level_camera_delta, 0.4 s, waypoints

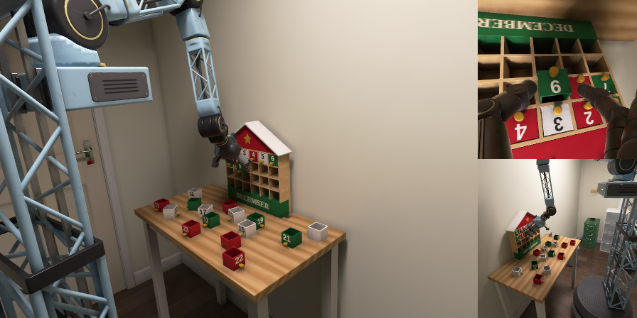R -27 346 1253, 30 73 62, -76 -21 62, 60, tips 0 -43 176, 30 120 161, 0 41 178, -30 121 160. Camera 562, -2 25 97, 100 7 0

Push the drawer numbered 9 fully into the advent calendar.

R462494510505498504501t500500500i500506495m500500500r500503497
